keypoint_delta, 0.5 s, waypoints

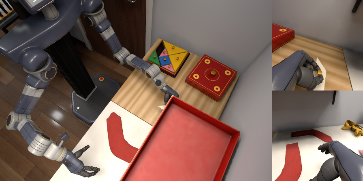R -239 876 78, 50 82 27, 47 0 -88, 96, tips 15 -12 123, 21 106 124, 4 106 125, -13 107 122, -28 104 102. L 164 977 359, -4 67 -74, -100 0 5, 2, tips 15 -34 124, 16 -59 125, 7 -44 72, -10 -40 63, -21 -39 57. Base. Camera 1806, -3 90 44, 100 4 0

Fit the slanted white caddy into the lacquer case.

R500500500500500500500499500 L483426543532500498523500504t500495499i500505499m500500497r500499498l500499498 B500500500
